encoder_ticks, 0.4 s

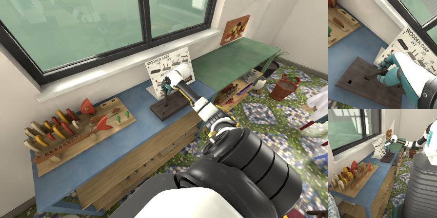R joints 16 45 87 41 -68 3, 503 -507 170, -1 -1 -100, 100 -9 -1, 12, tips 15 33 124, 24 59 125, 6 60 125, -9 40 60, -20 38 55. Torso joints 440. Base. Head -43 49. Camera 49 -59 740, 48 -44 -76, -68 -73 0
2228,2555,3043,2515,1279,2088,12,15,33,124,24,59,125,6,60,125,-9,40,60,-20,38,55,440,0,0,2048,1559,2605

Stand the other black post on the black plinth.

2219,2545,3035,2505,1293,2089,0,16,42,122,23,55,124,6,56,123,-10,40,60,-20,39,55,440,0,0,2048,1559,2605
